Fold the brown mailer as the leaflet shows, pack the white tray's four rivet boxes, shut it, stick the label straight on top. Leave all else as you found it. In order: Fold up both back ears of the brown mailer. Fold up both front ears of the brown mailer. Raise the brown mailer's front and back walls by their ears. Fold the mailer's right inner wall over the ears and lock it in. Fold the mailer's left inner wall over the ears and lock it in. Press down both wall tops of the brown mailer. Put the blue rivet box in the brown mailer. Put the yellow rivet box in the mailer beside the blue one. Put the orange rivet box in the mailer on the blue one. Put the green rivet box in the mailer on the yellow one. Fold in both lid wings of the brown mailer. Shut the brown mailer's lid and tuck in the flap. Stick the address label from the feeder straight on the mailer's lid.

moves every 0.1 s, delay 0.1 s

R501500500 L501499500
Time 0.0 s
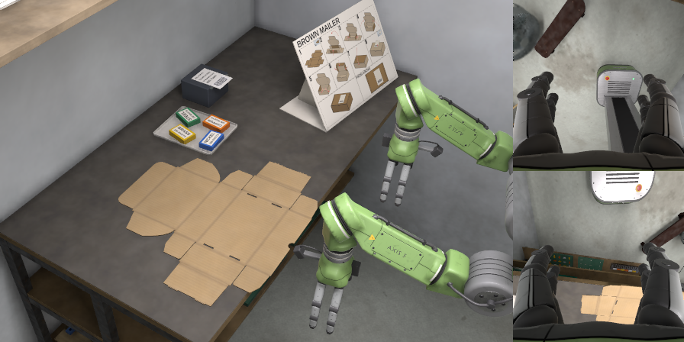C542 R594769543500600500463500407126t518426647i518574647m482574647r482426647e663734522 L545778457500600500537500593126t518574647i518426647m482426647r482574647e615736434

B504502498
B513508493
B525516486
B536523479
R493501498 L493504498 B545528475
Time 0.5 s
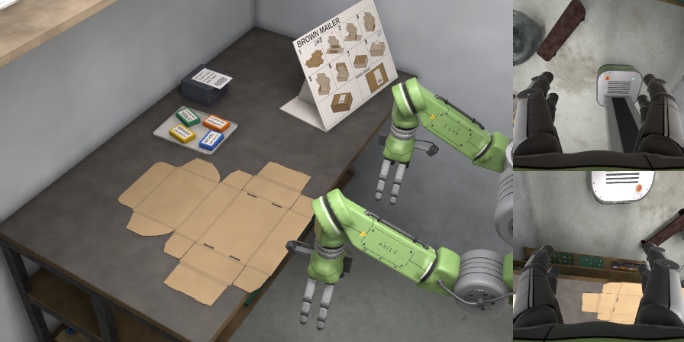C542 R588769544499600500459499409126t518426647i518574647m482574647r482426647e654734520 L535777460499600500541500591126t518574647i518426647m482426647r482574647e603736434

B550531472
B550531472
B547529474
B541525477
B531520482
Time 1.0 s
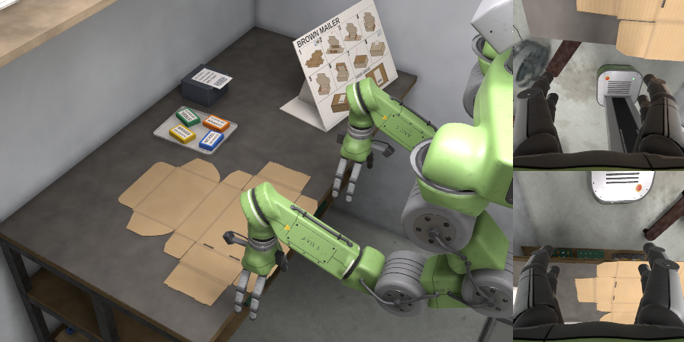C542 R565769545500600500451500413126t518426647i518574647m482574647r482426647e633734516 L505778466501600500549500587126t518574647i518426647m482426647r482574647e575736435

B519512489
B507505496
hold
hold
hold
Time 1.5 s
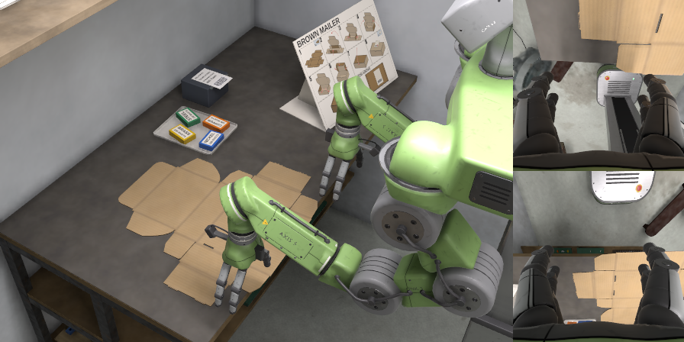C542 R560769546500600500449500414126t518426647i518574647m482574647r482426647e625734515 L498778469500600500551500586126t518574647i518426647m482426647r482574647e564736435

hold
hold
hold
hold
hold
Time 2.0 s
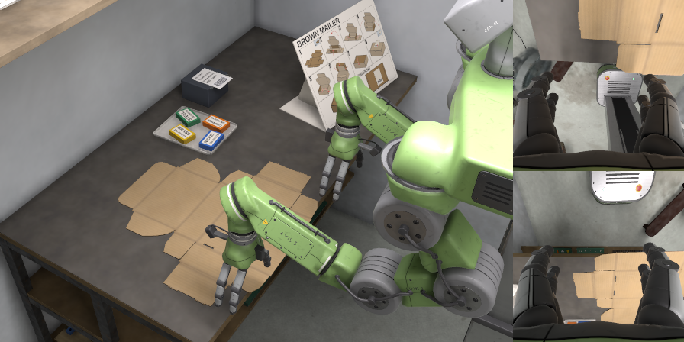C542 R559769546500600500449500414126t518426647i518574647m482574647r482426647e624734515 L497778469500600500551500586126t518574647i518426647m482426647r482574647e563736436

hold
hold
hold
hold
hold
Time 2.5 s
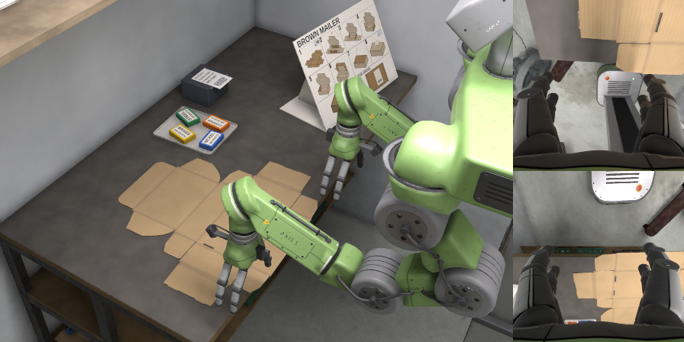C542 R560769546500600500449500414126t518426647i518574647m482574647r482426647e624734515 L497778469500600500551500586126t518574647i518426647m482426647r482574647e563736436

hold
hold
hold
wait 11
R501508510506495496500t500503500i500497500m500497500r500503500 L496502503500504500500t500497500i500504500m500504500r500496500
R501517521512489492500t500509500i500491500m500491500r500509500 L492504506500508500500t500491500i500509500m500509500r500491500
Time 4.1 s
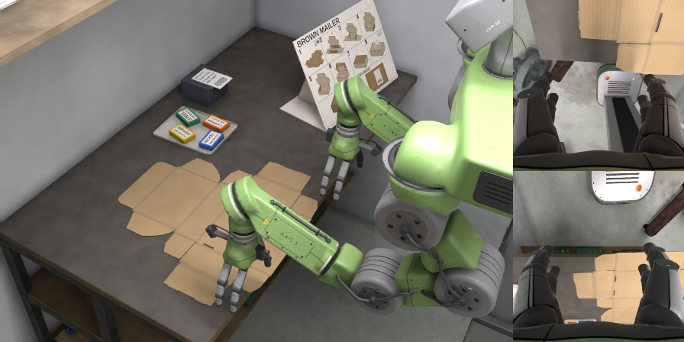C542 R560769547500600501450501414126t518426647i518574647m482574647r482426647e624734515 L497778469500600500552500586126t518574647i518426647m482426647r482574647e563736436

R498522531517483488500t500512500i500488500m500488500r500512500 L489506509500511500500t500488500i500512500m500512500r500488500
R495522537521479486500t500510500i500489500m500489500r500511500 L487507510501513500500t500490500i500511500m500511500r500489500
R491517540523476485500t500507500i500489500m500489500r500511500 L484507512501515500500t500492500i500511500m500511500r500489500
R486512540524475485500t500506500i500489500m500489500r500511500 L483506513501517501500t500494500i500511500m500511500r500489500
R479505539524474485500t500505500i500489500m500489500r500511500 L482506514501519501500t500495500i500511500m500511500r500489500
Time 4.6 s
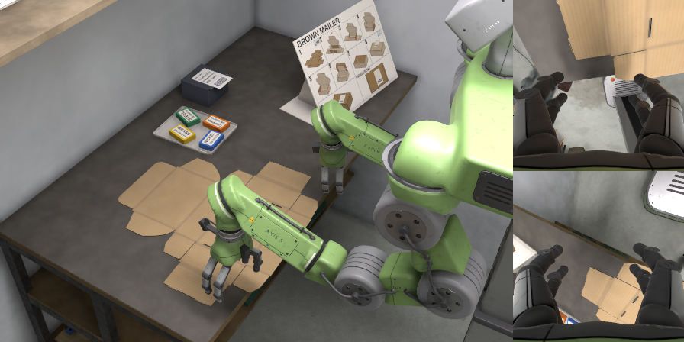C542 R557780566518591538488540409100t518441647i518557647m482557647r482443647e618739518 L490782475501600500570499571100t518559647i518443647m482443647r482557647e556738439

R474498537524474485500t500506500i500489500m500489500r500511500 L482505514501519501500t500494500i500511500m500511500r500489500
R467491536524473485500t500507500i500489496m500489496r500511496 L481503515501520501500t500493499i500511495m500511495r500489495
R462486534524473485500t500508499i500489491m500489491r500511491 L481501515501520501500t500492500i500511491m500511491r500489491
R456481530524473485500t500509500i500488486m500488486r500512486e491504501 L482499515501520501500t500491499i500512485m500512485r500488485e480505512
R452477527523473485500t500509495i500490487m500490487r500510487 L483498514501520501500t500491496i500510488m500510488r500490488
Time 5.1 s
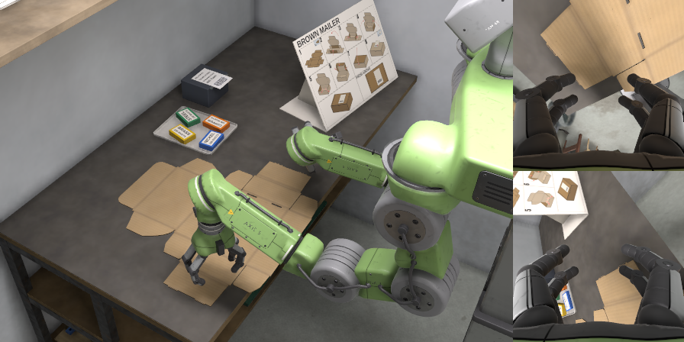C542 R538775589510557582547570446067t518453647i518537639m482537639r482463639e607745520 L478784484500600502593499537068t518547647i518463638m482463638r482537638e544741447

R447472525523472484500t500509492i500496493m500496493r500504493 L484496513501521502500t500491492i500504493m500504493r500496493
R443469523523472484500t500509489i500498497m500498497r500502497 L485494513501520502500t500491489i500502497m500502497r500498497
R442467520524473485500t500509489i500501500m500501500r500499500 L486494512501520502500t500490490i500499500m500499500r500501500
R440464517524473485500t500509498i500494497m500494497r500506497 L486492512501520502500t500491498i500507498m500507498r500493498
R440462515524473485500t500497503i500499499m500499499r500501499 L488491511501520502500t500503503i500501500m500501500r500499500
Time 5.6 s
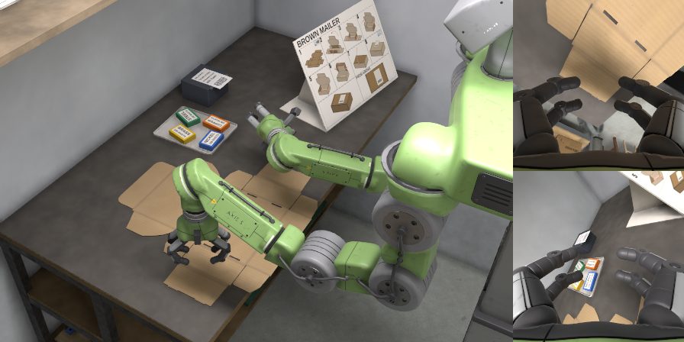C542 R506757602477520595580559507047t518468634i518531631m482531631r482469631e596745523 L470781491499600503600501499046t518531634i518469631m482469631r482531631e535740452

R442461515524473485500t500499500 L489490511501520502500t500502499
R445462513524474484500t500502496i500498500m500498500r500502500 L489490510501520502500t500499496i500502499m500502499r500498499
R448462513525474484500t500509495i500490497m500490497r500510497 L490489509501520502500t500497495i500498500m500498500r500502500
R453463512525474484500t500502496i500501500m500501500r500499500 L491489509501520503500t500498496
R459465511525475483500i500504501m500504501r500496501 L492490509501520503500
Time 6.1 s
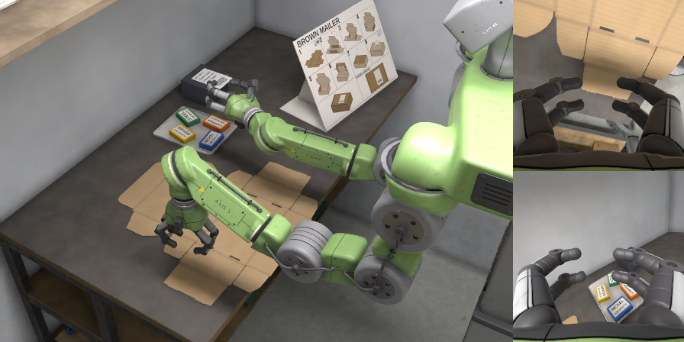C542 R475737609438494578576518562036t518472632i518524629m482524629r482476629e586741531 L463776497497600506592505462045t518531632i518470630m482470630r482530630e529737456

R467469509526476483500 L493490508501520502500
R474472508526476483500 L493490507500520502500
R482478506526476483500 L493491507500520502500
R489483504526477483500 L494492507501520502500
R496491501527478482500 L495494507501520502500
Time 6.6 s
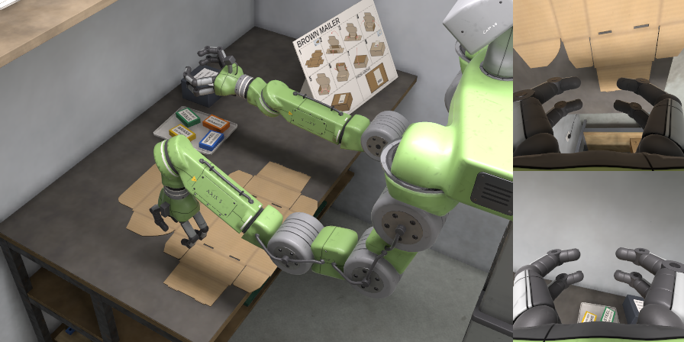C542 R461724612409491540541462583045t518469631i518530630m482530630r482469630e582729543 L459772502496600508571509430046t518531630i518469630m482469630r482531630e524735459

R501498499527478482500 L495495506501520502500
R507506497526478481500 L495497506501520502500
R511512495526478481500 L495499506500520502500
R514520492526478480500e497484520 L496501507500520502500
R516526490525478480500 L497502507501520501500
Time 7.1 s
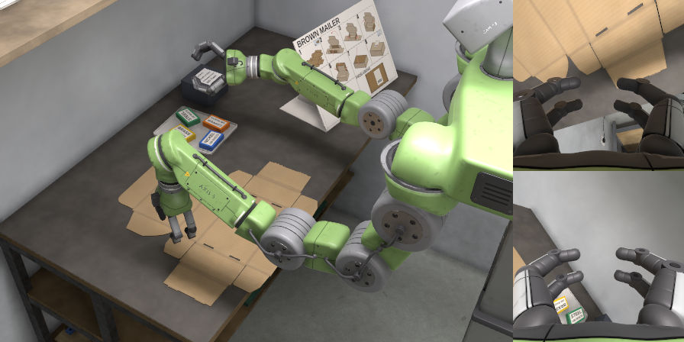C542 R462728609401511506495423563045t518469631i518531630m482531630r482469630e582724552 L456771505496599510543511411046t518531630i518469630m482469630r482531630e522734461

R518531488525477480500 L497505506501521501500
R518534487523478481500 L497506505501519501500
R513522491514486488500 L498504503501512500500
L500500500500504500500
R502500499
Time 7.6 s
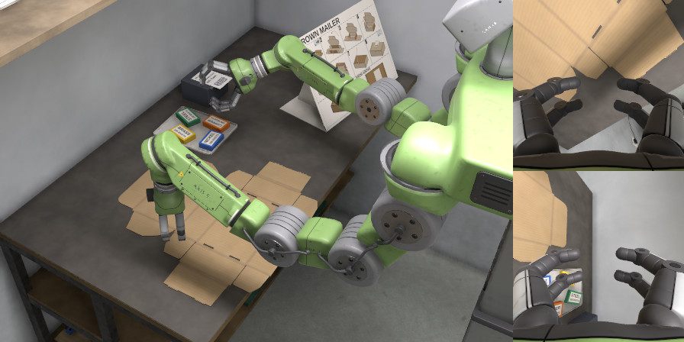C542 R470743604410541484456414525045t518469631i518531630m482531630r482469630e580719558 L454774508499599512515512402046t518531630i518469630m482469630r482531630e519734463

hold
hold
hold
R500498498
L501499498
R501498498
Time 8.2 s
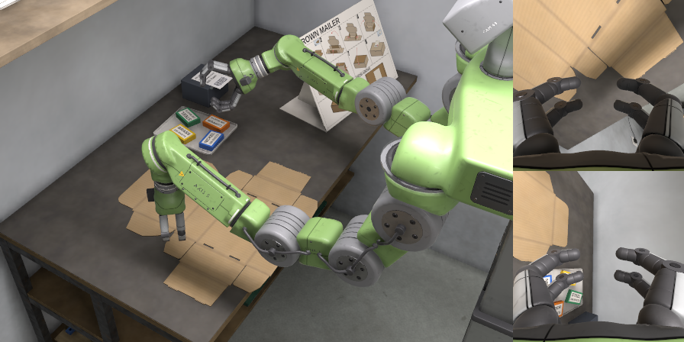C542 R470743604410541483456414526045t518469631i518531630m482531630r482469630e580718558 L455773508499599512515512402046t518531630i518469630m482469630r482531630e519734463

hold
hold
hold
R509518492510490492500 L500505502501509500500
R517537485519480484500 L499510505501517500500
R521546482522475481500 L498514506501520500500
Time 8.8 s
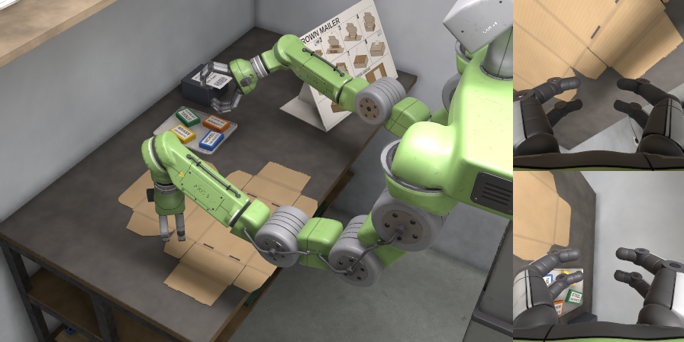C542 R471746602413546481451415518045t518469631i518531630m482531630r482469630e580718558 L455774508499599512510512401046t518531630i518469630m482469630r482531630e519734463

R521546480521474480500 L499515506501520500500
R521545479520474480500 L499517505502519500500
R521544479520473481500 L500517504502518500500
R522542479519473481500 L501516502502517500500
R521538480518473481500 L502515502502515500500
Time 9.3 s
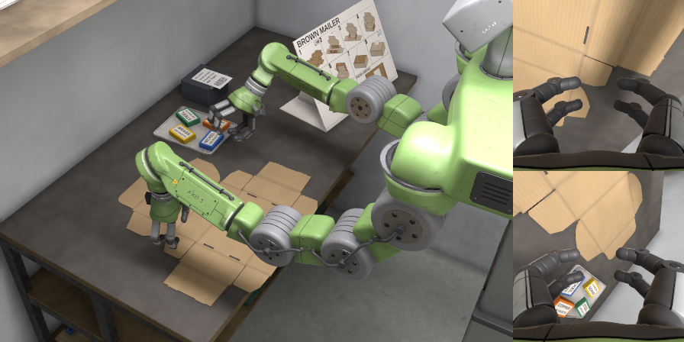C542 R484775591453584472431445453045t518469631i518531630m482531630r482469630e572718557 L454784512505599514471515405046t518531630i518469630m482469630r482531630e516736464

R520533483516475483500 L502514501502512500500
R518526486514477485500 L502512501501511500500
R515519489511482488500e489510491 L502510500501509501500e498498502
R511512492508487491500 L502507500501506501500
R507506495504493495500 L502503500501503500500
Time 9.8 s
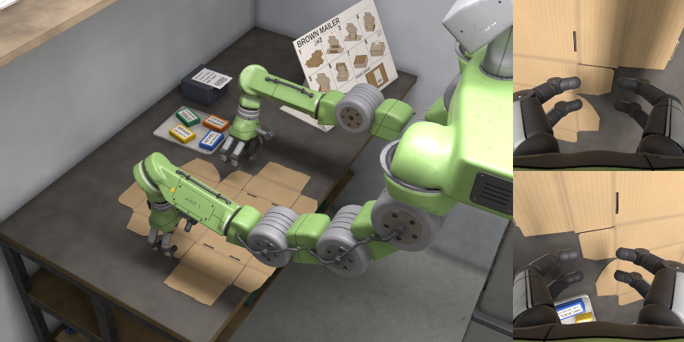C542 R493790584486597482446477419045t518469631i518531630m482531630r482469630e567721552 L454791513508599515453517413046t518531630i518469630m482469630r482531630e516736464

hold
hold
hold
R500507500 L501506500
R500515499 L501514500
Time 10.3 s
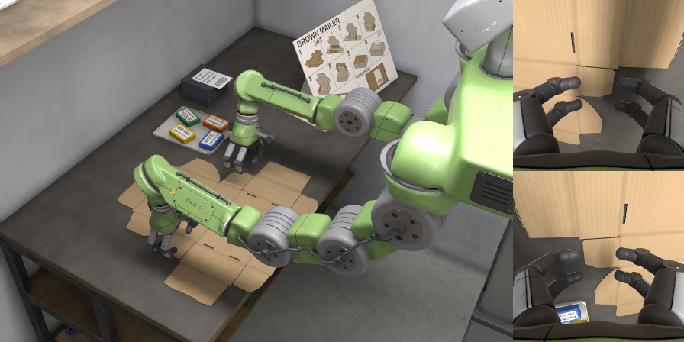C542 R495792583491598485450483415045t518469631i518531630m482531630r482469630e566722551 L454792513509598515451518415046t518531630i518469630m482469630r482531630e515736464

R499517499 L500517500
R499516499 L500516500
R500514500 L501514500
R501511499 L501511500500500501500
R501506498 L502506500
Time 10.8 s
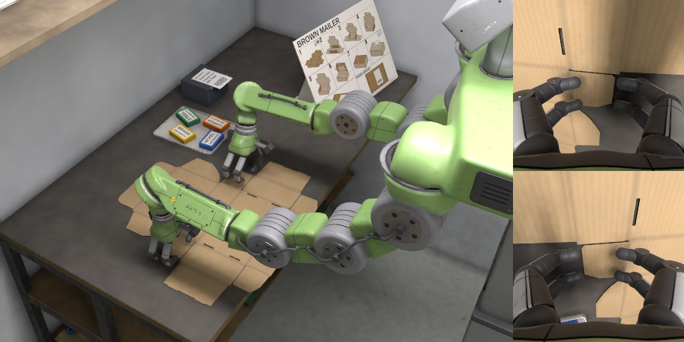C542 R494801583491598485450483415045t518469631i518531630m482531630r482469630e564724552 L454801514509598515451518415046t518531630i518469630m482469630r482531630e515737464

L503501501
R500501496 L503500502
R499501495 L503500503
R499501495 L502500503
Rr500500501 L502500502t500500501
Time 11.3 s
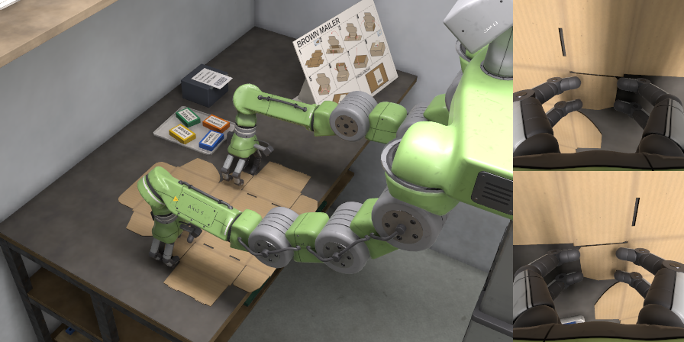C542 R494802582491599486450483415046t518469630i518531630m482531630r482469630e564725551 L455802515508599515450517415047t518532630i518469630m482469630r482531630e516737465

Lt500499501
R500501497 L502500501
R501498497 L502497500t500498500
R501494498 L502494500t500497500
R500487497497500502500t500503500r500502500 L502486501503500498500t500498500i500501500m500501500r500499500
R500480495494500503500e502497504 L503479503505500497500t500496499i500504499m500504499r500495499
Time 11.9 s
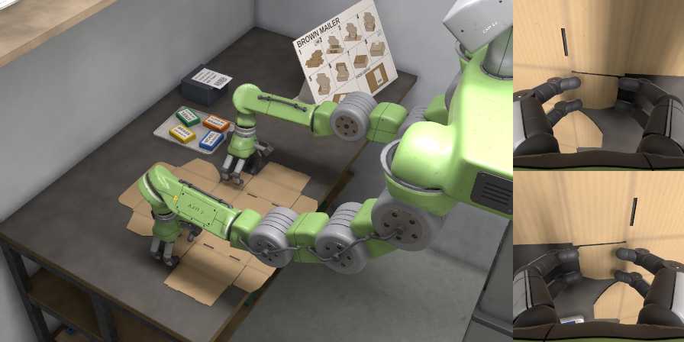C542 R493801582491599485450483415047t518467631i518531630m482531630r482468631e564724551 L455801515508599515450517415048t518533631i518469630m482469630r482532631e516738465

R497474491493500504500e502498503 L506474507507500496500t500494498i500507498m500507498r500492498e498495500
R494471486492500505500t500504499r500503499e500495502 L509472512509500495500i500507498m500507498e498497500
R489473479489500506500t500505499e499496501 L513473520511500494500t500496499i500503499m500503499r500494498e497493501
R486478473487500506500t500505499r500504499e497491501 L516477525512500493500r500497499e498494502
R484486470487500507500 L517486528512501492500t500499501i500498501m500498501r500499501
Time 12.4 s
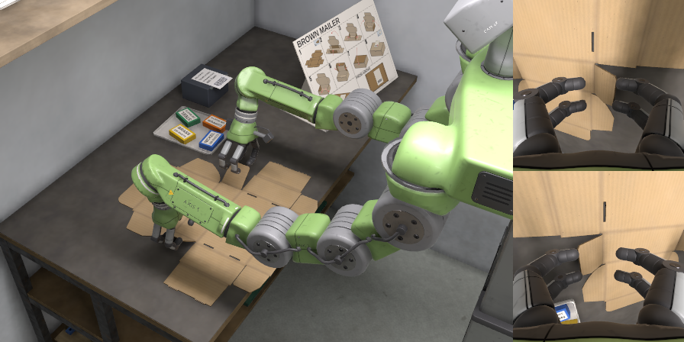C542 R491787577483595473452468418046t518468631i518531630m482531630r482468630e566723552 L458787520515595528452532418038t518529629i518476629m482476629r482528629e515735464

R484495469487500507500t500502500 L517494529512501492500t500500501i500497501m500497501r500501501
R485505470487500507500t500500501r500499502 L517504527512500493500t500503502i500494502m500494502r500505502
R488515474488500506500 L515513523511499494500t500505502r500506502
R491521480491500505500t500498501r500497501 L511520518509500495500r500507502
R494521487495500504500t500498500 L508522512506500497500t500502501r500503501
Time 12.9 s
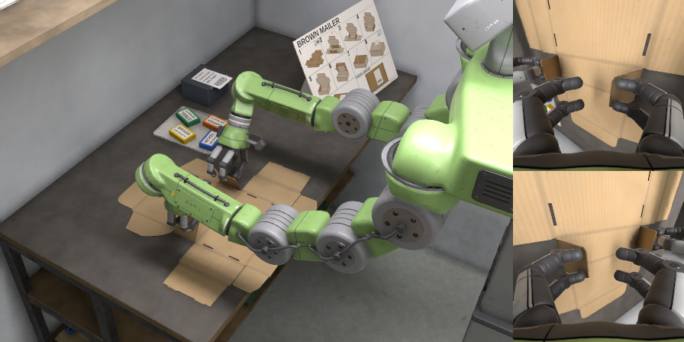C542 R481787561472583452458445428042t518472630i518531630m482531630r482471630e564724551 L467787536528584547458555428045t518531631i518470630m482470630r482530630e516736466

R498520492497500502500t500497500r500497500 L506521506r500501500
R500516496 L503516502502500500500t500499500
R501509498 L502508500501500500500r500499500
R502501499 L501501498
R504489503501500500500r500500501 L499489495499500500500
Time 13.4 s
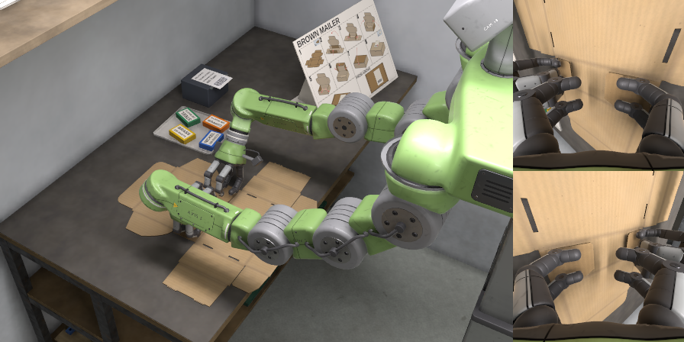C542 R480795558470581449459441430044t518470630i518531630m482531630r482469630e563726551 L468795539530581551459559430045t518531631i518470631m482470631r482532631e515737466

R507475508502500499500t500498501r500501500 L496474490498500501500t500501500
R511462514506500497500t500499501 L494463484495500504500
R518460517509500495500 L495460476491500506500
R531471515511500494500 L502471466489500506500
R543487511511500493500t500501500 L512486457488500506500
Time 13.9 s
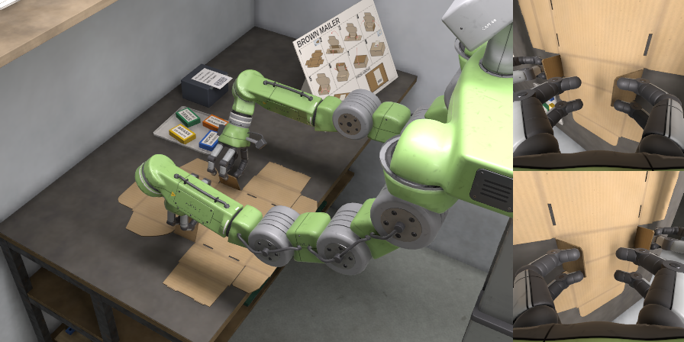C542 R484782564474586456456449426046t518468631i518531630m482531630r482469631e567722550 L466782532525586544456551426046t518531631i518470631m482470631r482531631e516736464

R549500503510499493500 L522500455489500505500
R550508496508499494500 L529508458491500504500
R550514491507500495500 L533514461492500504500
R549516488507500496500 L535516464493501503500
R549517487506499496500 L536517466493501503500
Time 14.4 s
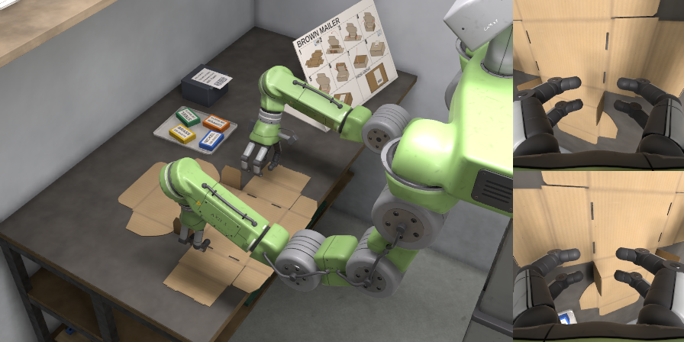C542 R512783564483595473452468418045t518469631i518531630m482531630r482469630e589730537 L479783507515595527452531418046t518531631i518470631m482470631r482531631e535748452

R548517486506499495500 L535517466493500503500
R544516487505500496500e533517479 L533516468494500502500
R539515488505500496500e530517481 L530514472495501502500
R532513491504500497500 L524512477495501502500
R524508493503500498500e511505493 L518508483496500501500e521499488
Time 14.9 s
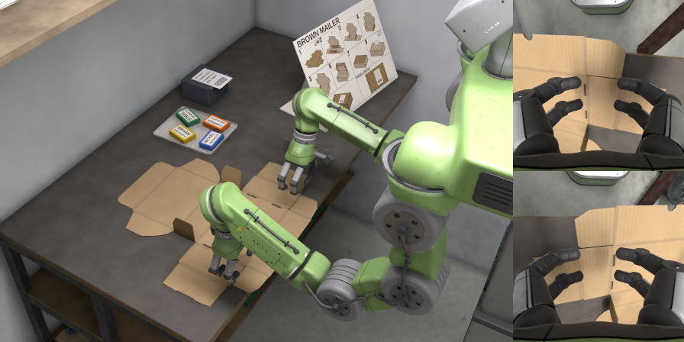C542 R535791558489598484450480416045t518469631i518531630m482531630r482469630e607738526 L495791491509598518450520416046t518531631i518470631m482470631r482531631e553756442

R513504496501500498500e509503494 L510505490
R505502498e502500498 L504502497499500500500
Re500500500
hold
R500501499 L500501499
